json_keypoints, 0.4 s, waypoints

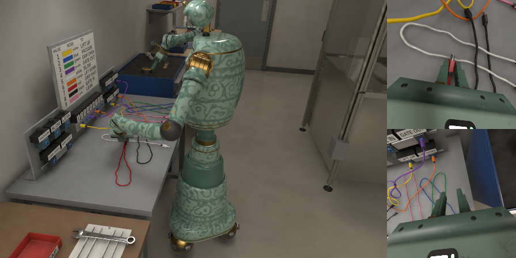R 410 -363 255, 50 0 -87, 0 -100 1, 26. L 414 237 30, 10 -60 -79, -99 -17 0, 16. Base. Camera -84 1515 827, 9 -88 -47, -99 -13 5
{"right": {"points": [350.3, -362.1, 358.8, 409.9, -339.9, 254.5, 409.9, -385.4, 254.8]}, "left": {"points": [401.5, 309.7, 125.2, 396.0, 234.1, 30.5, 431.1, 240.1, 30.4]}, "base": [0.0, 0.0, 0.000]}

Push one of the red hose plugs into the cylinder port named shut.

{"left": {"points": [400.6, 311.4, 191.7, 409.9, 240.4, 94.9, 429.1, 245.9, 94.8]}, "base": [-0.1, -0.2, 0.000]}
